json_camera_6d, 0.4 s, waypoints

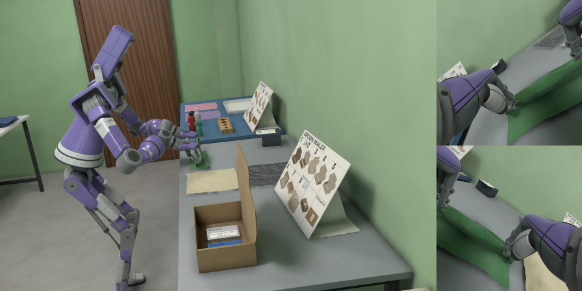R -108 78 2072, 42 85 33, 90 -42 -6, 0, tips 15 37 125, 21 50 126, 4 49 125, -12 47 122. L -121 21 2242, 42 85 33, -90 42 6, 0, tips 15 -38 125, 22 -50 126, 2 -46 125, -13 -47 121. Base. Camera 779, -9 -94 -33
{"right": {"position": [-0.108, 0.078, 2.072], "rotation": [-0.089, -0.320, 0.943, 0.905, -0.422, -0.058], "gripper": 0.000, "thumb": [0.015, 0.037, 0.125], "index": [0.021, 0.050, 0.126], "middle": [0.004, 0.049, 0.125], "ring": [-0.012, 0.047, 0.122]}, "left": {"position": [-0.121, 0.021, 2.242], "rotation": [0.088, 0.319, -0.944, -0.904, 0.423, 0.059], "gripper": 0.000, "thumb": [0.015, -0.038, 0.125], "index": [0.022, -0.050, 0.126], "middle": [0.002, -0.046, 0.125], "ring": [-0.013, -0.047, 0.121]}, "base": [0.000, 0.000, 0.000]}

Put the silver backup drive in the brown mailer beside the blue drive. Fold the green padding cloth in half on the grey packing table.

{"right": {"position": [-0.108, 0.081, 2.072], "rotation": [-0.090, -0.319, 0.943, 0.901, -0.430, -0.060], "gripper": 0.000, "thumb": [0.019, 0.070, 0.108], "index": [0.019, 0.029, 0.115], "middle": [0.005, 0.039, 0.120], "ring": [-0.012, 0.047, 0.122]}, "left": {"position": [-0.122, 0.024, 2.244], "rotation": [0.089, 0.318, -0.944, -0.900, 0.433, 0.061], "gripper": 0.000, "thumb": [0.019, -0.072, 0.109], "index": [0.018, -0.029, 0.116], "middle": [0.005, -0.039, 0.121], "ring": [-0.013, -0.047, 0.121]}, "base": [0.000, 0.000, 0.000]}
